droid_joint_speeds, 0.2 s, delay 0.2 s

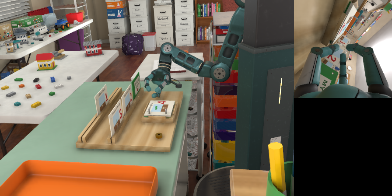R joints -57 12 106 40 -109 -74, 101 414 850, -81 54 -22, -21 9 97, 22, tips 0 -20 152, 17 10 152, -17 10 152. Torso joints 576. Base. Camera -1093 686 1340, 90 -18 -39, -23 -97 -8

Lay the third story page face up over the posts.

[-0.20, 0.18, 0.14, -0.19, 0.10, -0.28, 0.80, 0.000, 0.000, 0.000, 0.000, 0.000, 0.000, 0.000, 0.000, 0.000, 0.000, 0.000, 0.000, 0.00]
